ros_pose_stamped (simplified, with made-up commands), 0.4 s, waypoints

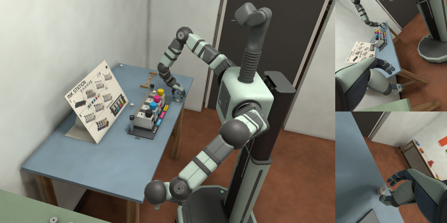R 261 -463 861, -1 0 -100, -100 0 1, 37, tips 13 15 104, 20 64 105, 5 64 106, -8 34 55. L 454 428 1011, 0 0 -100, 0 100 0, 39, tips 13 -14 105, 20 -65 105, 5 -65 105, -8 -34 56. Base. Camera 523 1042 1864, -11 -80 -59, -99 8 7
right_pose: {position: {x: 0.2613, y: -0.4633, z: 0.8609}, orientation: {x: 0.709, y: -0.706, z: -0.002, w: 0.001}}
right_gripper: {position: 0.0367}
right_thumb: {thumb_x: 0.0128, thumb_y: 0.0148, thumb_z: 0.1044}
right_index: {index_x: 0.0204, index_y: 0.0642, index_z: 0.1054}
right_middle: {middle_x: 0.0053, middle_y: 0.0639, middle_z: 0.1056}
right_ring: {ring_x: -0.0082, ring_y: 0.0340, ring_z: 0.0551}
left_pose: {position: {x: 0.4535, y: 0.4284, z: 1.0114}, orientation: {x: 0.002, y: 1.000, z: 0.001, w: 0.001}}
left_gripper: {position: 0.0386}
left_thumb: {thumb_x: 0.0132, thumb_y: -0.0138, thumb_z: 0.1047}
left_index: {index_x: 0.0197, index_y: -0.0650, index_z: 0.1053}
left_middle: {middle_x: 0.0053, middle_y: -0.0650, middle_z: 0.1051}
left_ring: {ring_x: -0.0082, ring_y: -0.0336, ring_z: 0.0556}
base: {forward: 0.0000, left: 0.0000, turn_left: 0.000}

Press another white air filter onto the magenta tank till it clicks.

right_pose: {position: {x: 0.2614, y: -0.4629, z: 0.8391}, orientation: {x: 0.708, y: -0.706, z: 0.000, w: 0.000}}
right_gripper: {position: 0.0134}
right_thumb: {thumb_x: 0.0129, thumb_y: 0.0262, thumb_z: 0.1044}
right_index: {index_x: 0.0194, index_y: 0.0534, index_z: 0.1055}
right_middle: {middle_x: 0.0053, middle_y: 0.0531, middle_z: 0.1057}
right_ring: {ring_x: -0.0082, ring_y: 0.0340, ring_z: 0.0552}
left_pose: {position: {x: 0.4536, y: 0.4282, z: 1.0115}, orientation: {x: 0.002, y: 1.000, z: 0.000, w: 0.001}}
left_gripper: {position: 0.0382}
left_thumb: {thumb_x: 0.0134, thumb_y: -0.0137, thumb_z: 0.1046}
left_index: {index_x: 0.0197, index_y: -0.0655, index_z: 0.1053}
left_middle: {middle_x: 0.0051, middle_y: -0.0651, middle_z: 0.1052}
left_ring: {ring_x: -0.0082, ring_y: -0.0336, ring_z: 0.0557}
base: {forward: 0.0000, left: -0.0001, turn_left: 0.000}
